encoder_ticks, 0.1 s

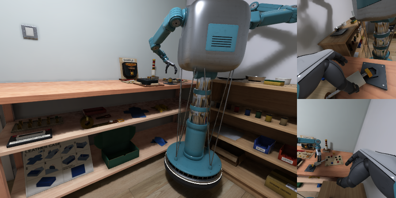R joints 68 106 -33 127 130 -67 26, 299 -299 1324, -12 48 -87, 97 24 0, 32, tips 15 14 125, 15 79 125, 6 44 74. L joints 60 29 -71 60 106 -84 -72, 433 167 931, -32 5 -95, 18 98 -1, 79, tips 15 0 124, 21 -94 126, 4 -93 126. Torso joints 422. Base. Camera -1001 443 996, 97 -4 -24, -3 -100 5
2822,3249,1678,3493,3527,1283,2347,32,15,14,125,15,79,125,6,44,74,2735,2379,1245,2725,3251,1093,1224,79,15,0,124,21,-94,126,4,-93,126,422,0,0,2048

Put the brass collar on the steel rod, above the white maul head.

2822,3249,1677,3493,3527,1283,2346,32,15,14,125,15,79,126,6,43,74,2734,2378,1244,2725,3247,1098,1225,79,14,0,124,21,-94,126,4,-94,126,422,0,0,2048
